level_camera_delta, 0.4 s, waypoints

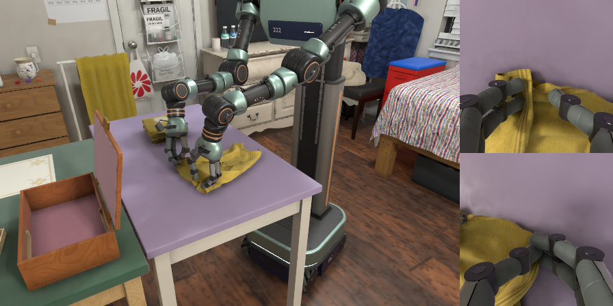R -191 530 969, 1 90 -43, -78 28 55, 0, tips 0 -2 141, 12 2 143, -12 6 145. L -105 533 856, -28 96 2, -78 -24 57, 26, tips 0 22 145, 12 -21 146, -12 -21 146. Base. Camera 563, -1 46 89, 100 3 0

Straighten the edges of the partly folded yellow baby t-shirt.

R500500500t500517490i500488493m500482491 L499503501500500500499t500499500i500500500m500500500 B500500500
